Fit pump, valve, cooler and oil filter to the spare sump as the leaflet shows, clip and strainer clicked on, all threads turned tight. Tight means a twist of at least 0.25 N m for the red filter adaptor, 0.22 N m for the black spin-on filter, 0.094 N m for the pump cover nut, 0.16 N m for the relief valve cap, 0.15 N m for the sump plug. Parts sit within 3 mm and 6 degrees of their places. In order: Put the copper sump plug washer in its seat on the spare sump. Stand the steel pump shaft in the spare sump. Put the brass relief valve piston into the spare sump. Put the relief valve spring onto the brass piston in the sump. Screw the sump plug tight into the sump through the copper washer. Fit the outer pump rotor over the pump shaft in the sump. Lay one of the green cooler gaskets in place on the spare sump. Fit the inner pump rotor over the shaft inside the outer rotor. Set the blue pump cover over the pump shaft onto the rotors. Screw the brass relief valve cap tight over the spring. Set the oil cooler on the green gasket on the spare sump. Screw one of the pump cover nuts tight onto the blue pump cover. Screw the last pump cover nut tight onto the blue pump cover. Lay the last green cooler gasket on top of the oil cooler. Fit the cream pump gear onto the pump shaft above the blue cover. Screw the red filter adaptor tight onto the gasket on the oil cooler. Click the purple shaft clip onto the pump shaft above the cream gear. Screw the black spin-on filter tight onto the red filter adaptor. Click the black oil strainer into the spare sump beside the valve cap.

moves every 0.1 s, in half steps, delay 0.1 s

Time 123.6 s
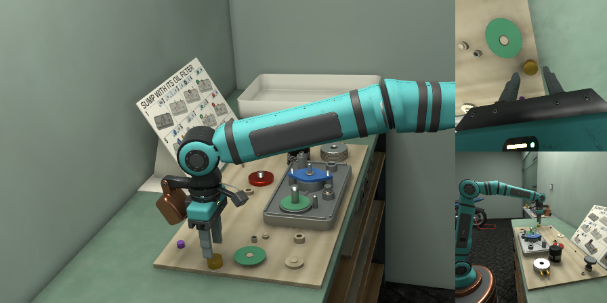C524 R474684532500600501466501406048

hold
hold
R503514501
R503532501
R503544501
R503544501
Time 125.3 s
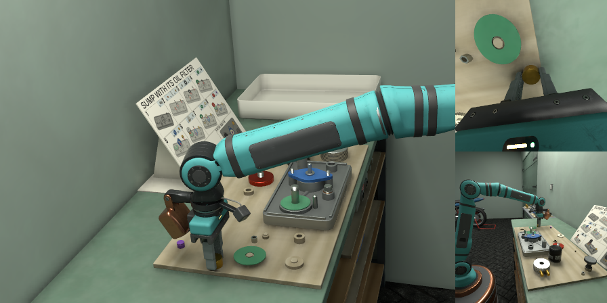C524 R474693532500600500466500406033

R513432519500478500500
R525414538500466500500
R544408568498450501500
R561412594498436500500
R575428616500420500500
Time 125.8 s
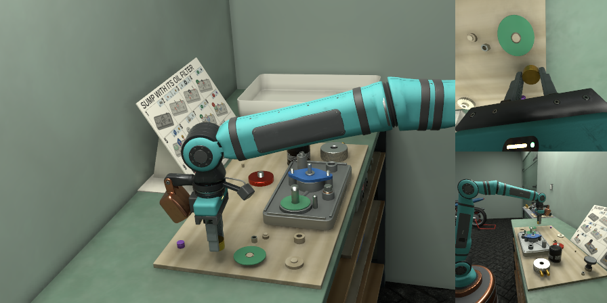C524 R477682537500600500481500402033

R583444630500410500500
R587460636502402500500
R589472640502396500500
R591482642502392501500
R592488643500388500500
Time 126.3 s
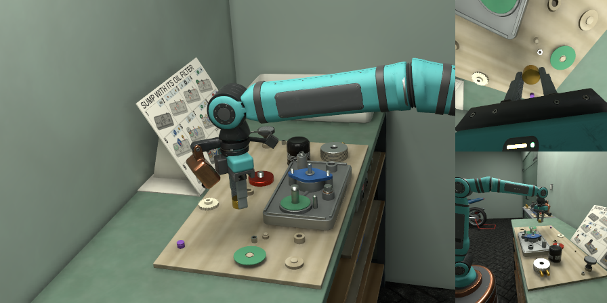C524 R492671561500600500539500408033

R591492643501388498500
R592496643501388498500
R591498644501390499500
R592498643502394499500
R591498643502400499500
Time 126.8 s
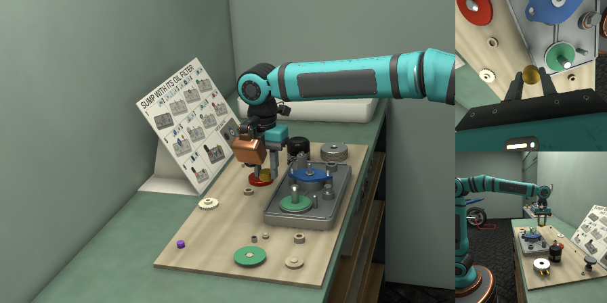C524 R507670586500600499587500451033

R590498640502408499500
R584498630502420500500
R576498617502432500500
R565498599502448500500
R553498582502460498500
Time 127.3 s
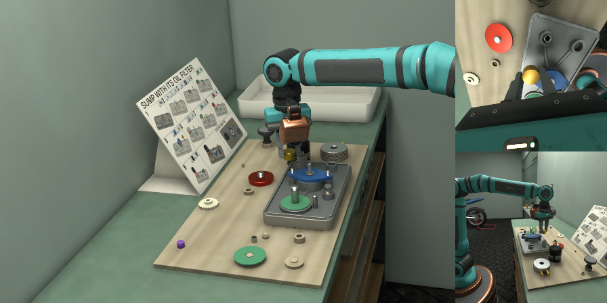C524 R525670615499600499599501516033

R539504559502474499500
R526508539502484499500
R515510520
hold
hold
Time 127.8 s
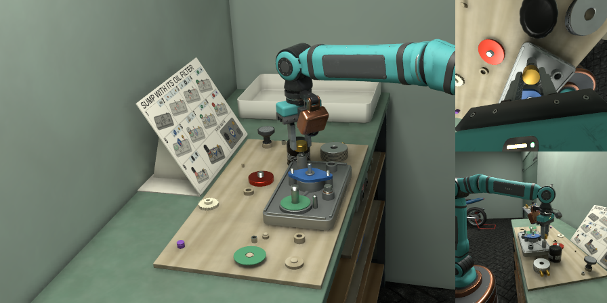C524 R533671626500600500594500534033

hold
R501498498
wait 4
R501496496
hold
hold
R501498496
R501500498
R501504498
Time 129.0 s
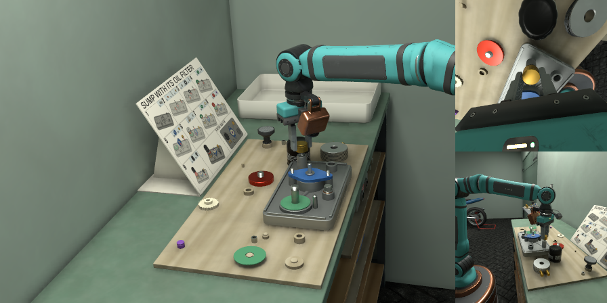C524 R533672627500600500594500535033

R501506498
R501508498
R501508496
R501510496
R501510496
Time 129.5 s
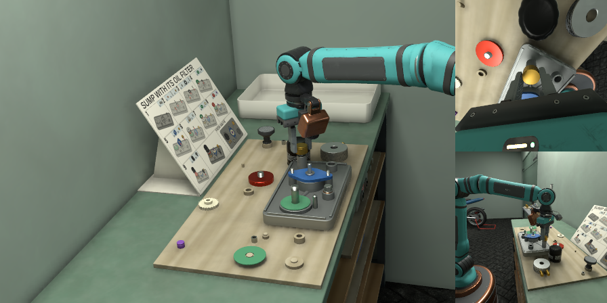C524 R533673627500600500594500535033

R501510498
R501510498
hold
R501504498
hold
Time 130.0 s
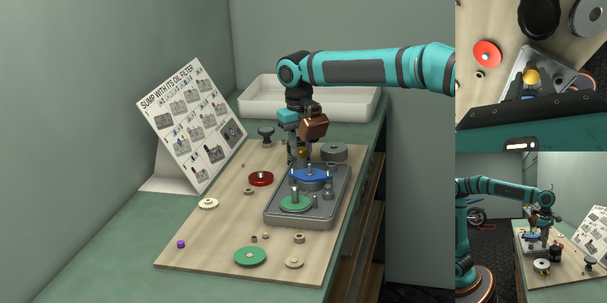C524 R533676627500600500594500535033

hold
R501502498499544502500
R501502498499590502500
R501502498499628502500
R500502498500646502500
R500502498500650502500
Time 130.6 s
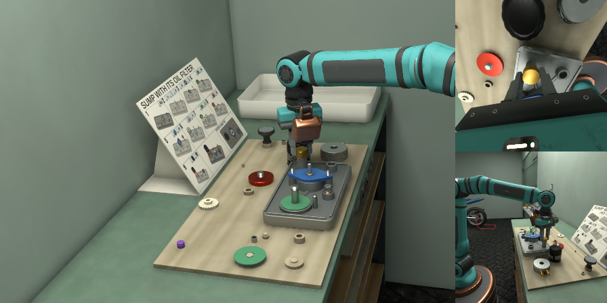C524 R533676627500600500599500511033

R502502498500654502500
R501502497501654502500
R501502497501654502500
R500502497500654503500
R501502498501654503500
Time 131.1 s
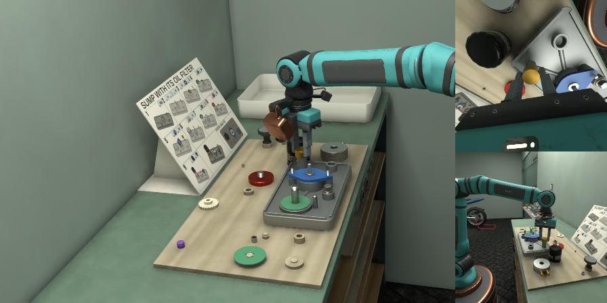C524 R533676627500600500555500417033

R501502498501654503500
R500502498500654502500
R500502498500654500500
R502502498500654500500
R501502497500654500500
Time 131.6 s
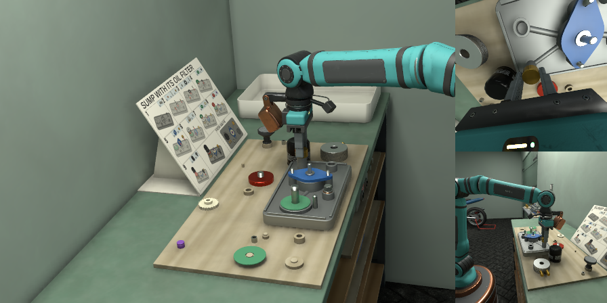C524 R533676627500600500468500405033

R500502497500654500500
R501502499500652500500
R501502498499648502500
R501502498499624502500
R500502498500594502500
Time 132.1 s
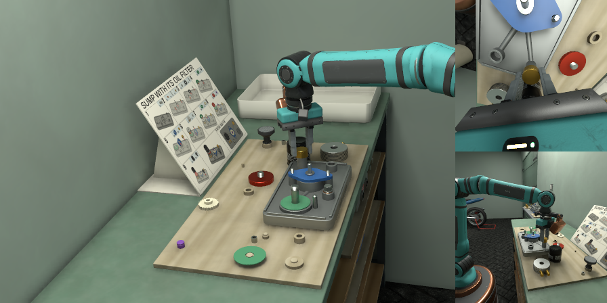C524 R533676627500600500401500486033

R500502498500570500500
R500502498500558500500
R501502498500554502500
R501502497501558502500
R501502497499582503500
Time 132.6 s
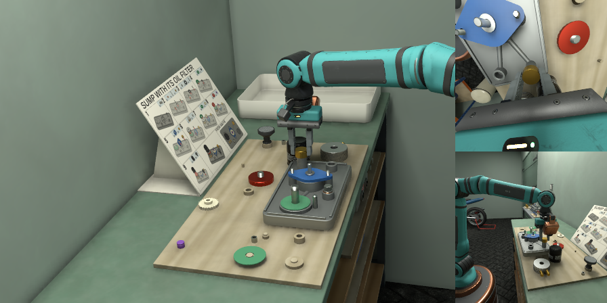C524 R533676627500600501407500538033

R501502497498610501500
R501502497498634501500
R502502499498646501500
R501502498499652502500
R501502498499654502500
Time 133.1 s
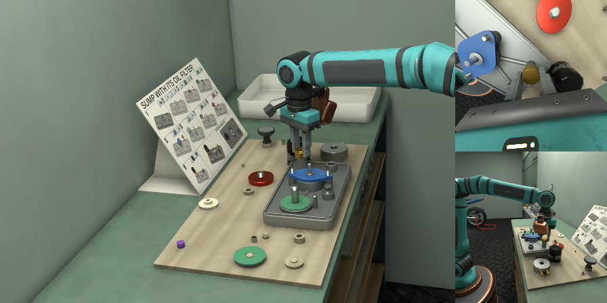C524 R533676627500600500453500588033

R501502498500654500500
R500502498500646500500
R502502498500608500500
R501502497500566500500
hold
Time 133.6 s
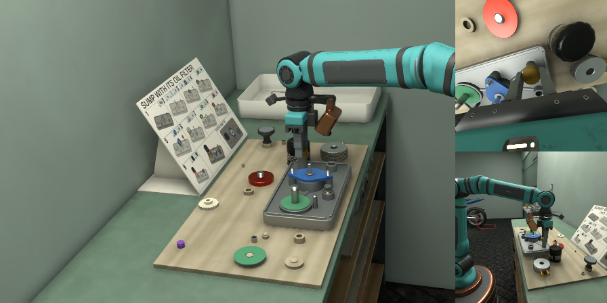C524 R533676627500600501545500589033

hold
hold
hold
R501496497
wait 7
R501496497500492500511
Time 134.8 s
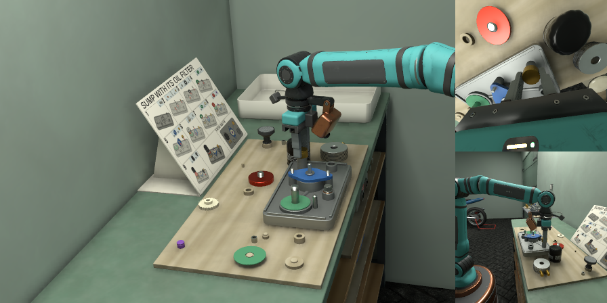C524 R533676627500600501556500583033

R501500497500456500500
R501502497500414500500
R502502499500380500500
R502500499500362500500
R501498498500356500500
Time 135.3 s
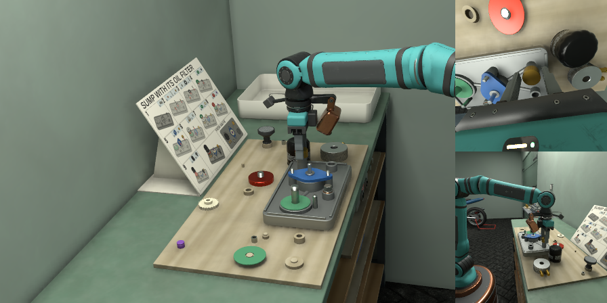C524 R533677627500600500517500599044

R502498498500354500500
R502496496500354500500
R503496497500354500500
R502496497502354501500
R501498498502354501500
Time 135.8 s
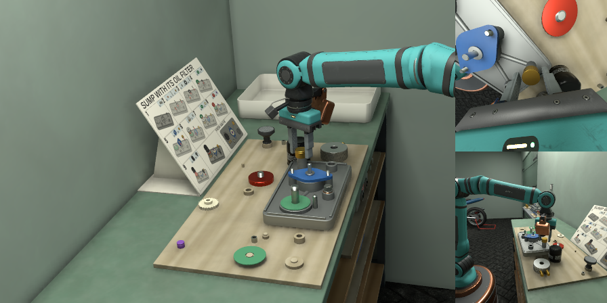C524 R533676627500600500428500570044

R502498499501354502500
R501498497502354499500
R501496498502354499500
R502496498502352500500
R502496498500352500500
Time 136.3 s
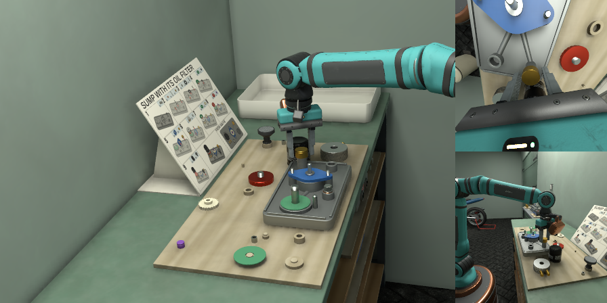C524 R533677627500600500402500480044

R502498499500354500500
R501498498500354500500
R500498497500354500500
R500496497500354500500
R501496497500354500500
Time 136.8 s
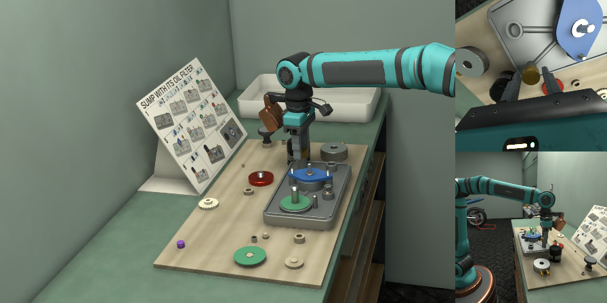C524 R533677627500600500462500408044

R501496498500354500500
R502498498500354500500
R502498498500352500500
R502498499500352500500
R501496498500352500500
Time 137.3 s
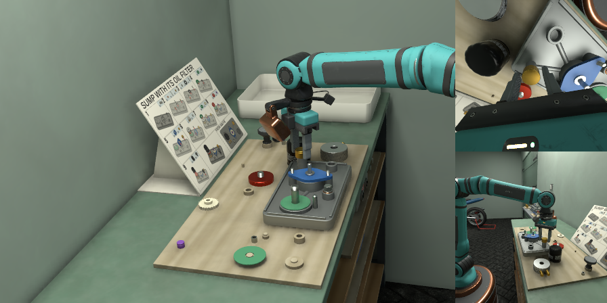C524 R533677627500600500555500416044

R501496498500354500500
R500496497500354500500
R501498497500354500500
R501498497500354500500
R502498498500360500500
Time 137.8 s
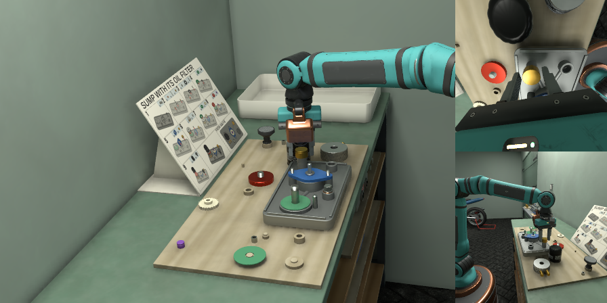C524 R533676627500600500599500489044

R502498498500396500500
hold
hold
hold
hold
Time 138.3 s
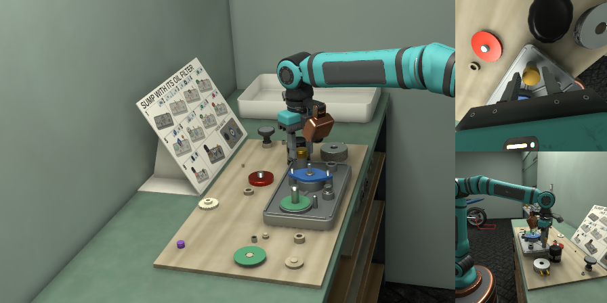C524 R533677627499600500586501550044

hold
R502496497500542500460
R502496497500586500460
R501496498500624500466
R501496498500640500500
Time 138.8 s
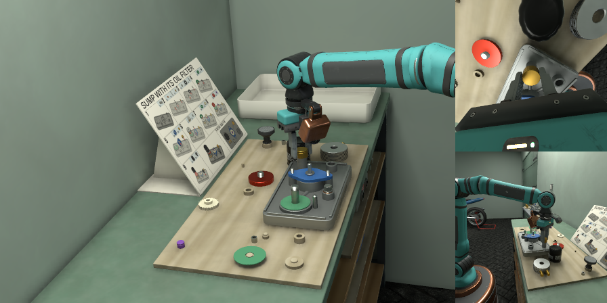C524 R533677627500600500596500529033

R500496498500644500500
R500496498500642500500
R502496498500618500500
R501496497500590500500
R501496497500566500500
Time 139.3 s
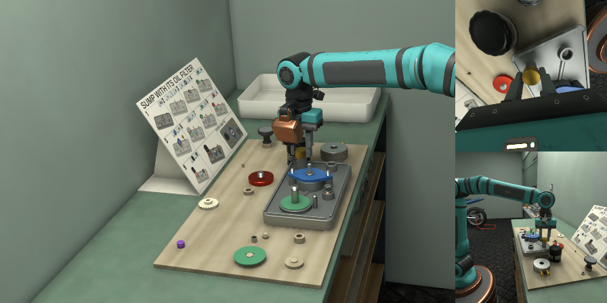C524 R533677627500600500586500449033

R500496497500554500500
R500496497500550500500
R500496497500554500500
R500496497500578500500
R500496497500606500500
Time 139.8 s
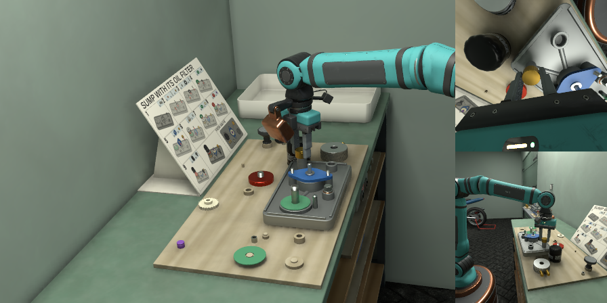C524 R533677627500600500556501417033

R501496498500628500500
R501496498500640500500
R500496498500644500500
R500496498498646500500
R500496498498648500500
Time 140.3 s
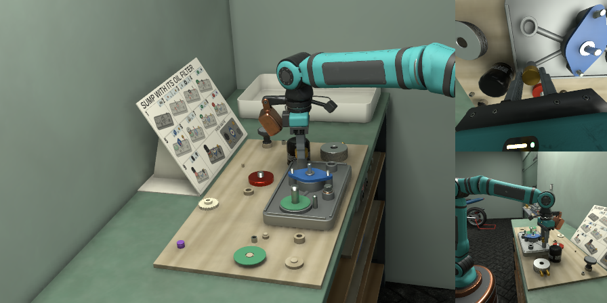C524 R533677627500600501475501403033

R501496497498648501500
R501496497501648502500
R500496497501646501500
R500496497500646500500
R501496498499646502500
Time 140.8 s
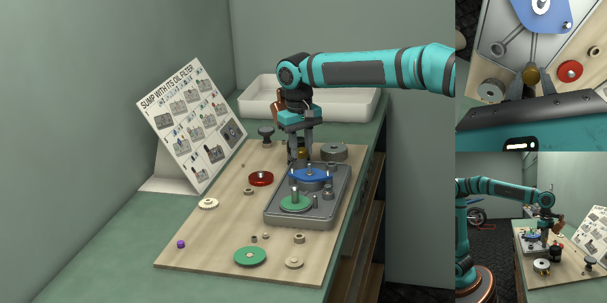C524 R533677627500600500406500467033

R500496498500648502500
R500496498500648500500
R502496498500648500500
R501496497500646500500
R501496497500646500500
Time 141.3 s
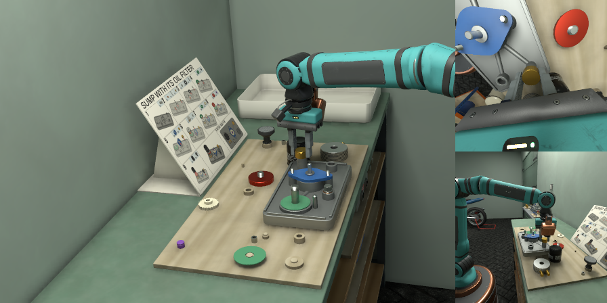C524 R533677627500600500420500560033

R501496499500646500500
R501496498500646500500
R501496498500646500500
R500496498500648500500
R502496498500640500500
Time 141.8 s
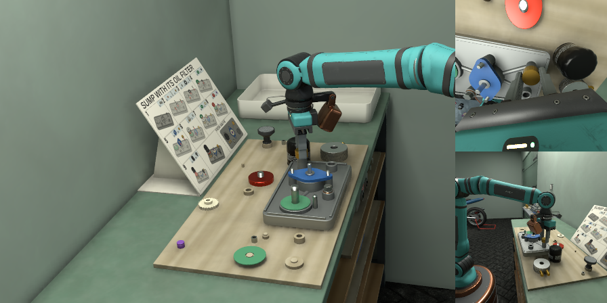C524 R533677627500600500504500600033

R502496498500604500500
hold
R501496497500526500500
hold
hold
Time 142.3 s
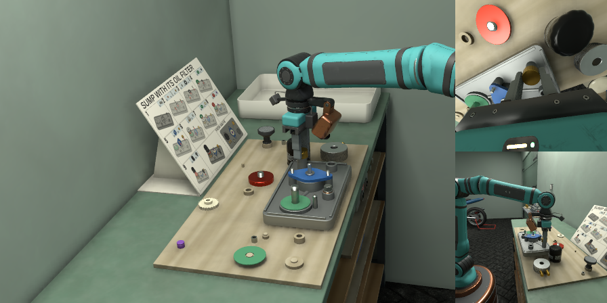C524 R533677627500600500556500583033

hold
R501496497500458500511
R501496497500414500500
R501496497500376500500
R501498497502360499500
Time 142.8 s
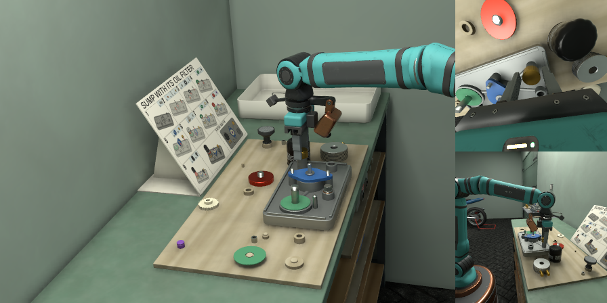C524 R533677627500600500535500594044

R501498498502356499500
R502498498502354500500
R502496498500354500500
R503496499500354500500
R501496498500354500500
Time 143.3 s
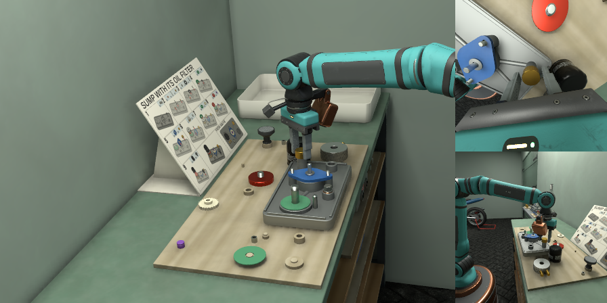C524 R533677627500600500444500583044

R503498497502354501500
R502498496501352502500
R503498496501352502500
R501496498500352500500
R502496498500354500500
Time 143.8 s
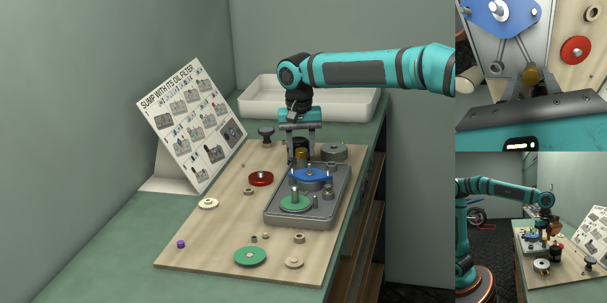C524 R533677627500600500400500499044

R500496498500354500500
R501498498500354500500
R501498498500354500500
R501498498500354500500
R503496497501354502500
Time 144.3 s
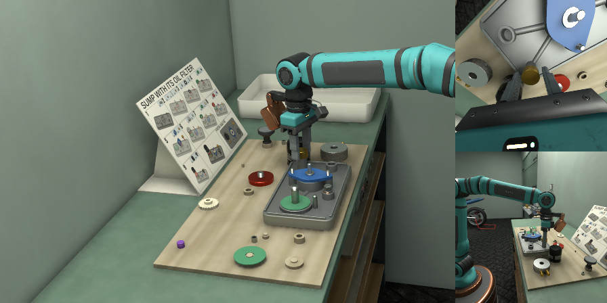C524 R533677627500600500444500417044

R504496498501354502500
R501496497501354502500
R502498498500354500500
R500498498500352500500
R501498498500352500500
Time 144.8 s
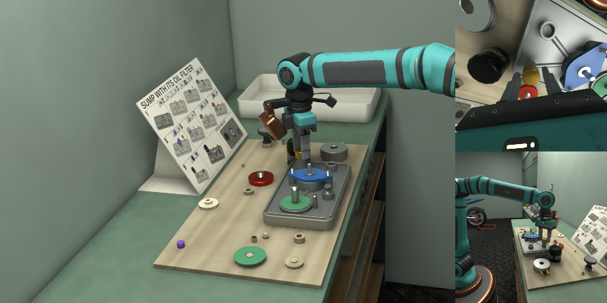C524 R533677627500600500537500407044

R501496498500352500500
R501496498500354500500
R502496499500354500500
R501498497500354500500
R501498497502354499500
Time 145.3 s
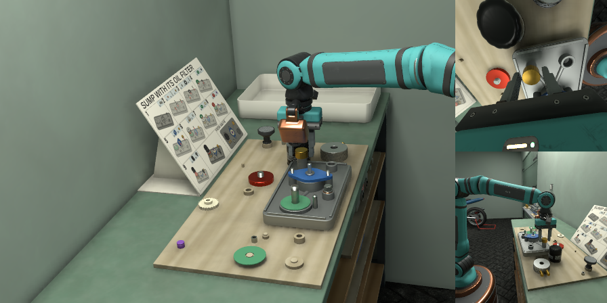C524 R533677627500600500598500479044

R502498498502360500500
R502496498500396500500
hold
R501498498500474500500
hold
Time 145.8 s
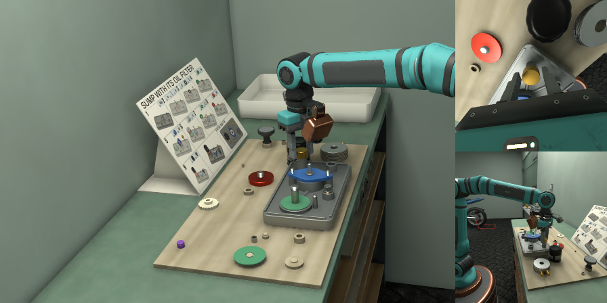C524 R533677627500600500588501548044

hold
hold
R502496497500544500460
R502496497500588500460
R502496497500624500467
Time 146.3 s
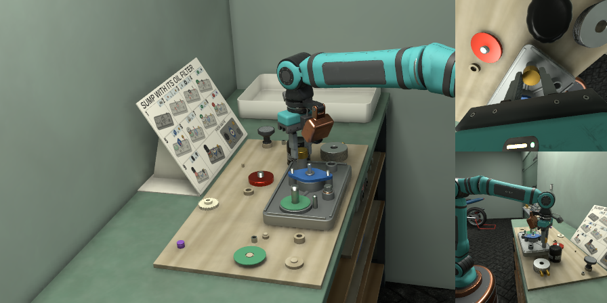C524 R533677627500600500590500544033

R501496496500640500500
R501496496500644500500
R500496498500646500500
R502496498500646500500
R501496497500648500500
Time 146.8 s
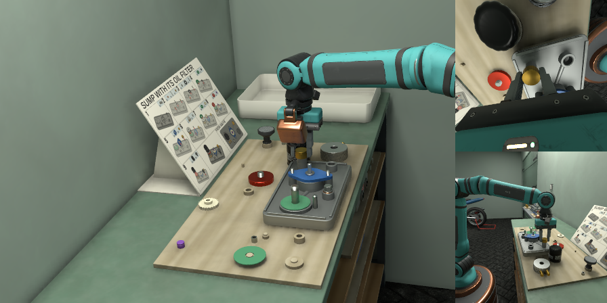C524 R533677627500600500589500455033

R501496497500648500500
R500496497500648500500
R500496497500646500500
R501496498500646500500
R500496498500646502500
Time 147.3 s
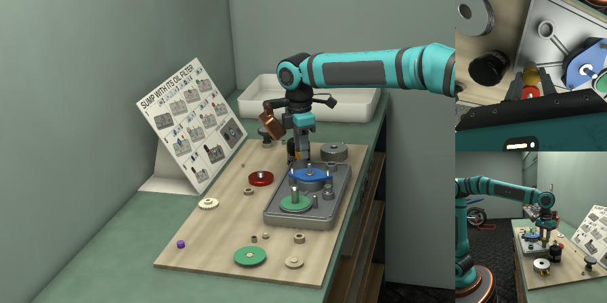C524 R533677627500600500513500401033

R500496498500646502500
R500496498500648500500
R501496497498648501500
R501496497498648501500
R500496497499646501500
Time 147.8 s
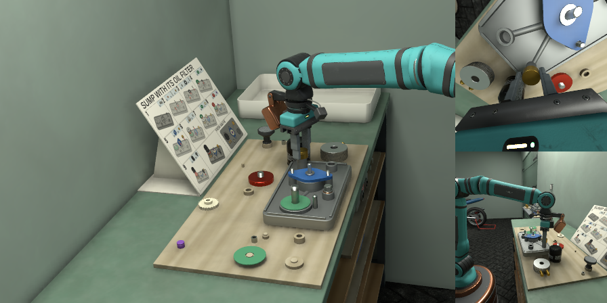C524 R533677627500600500425500434033

R501496498500646500500
R501496498500646500500
R500496498500646500500
R500496498500648500500
R502496498500648500500
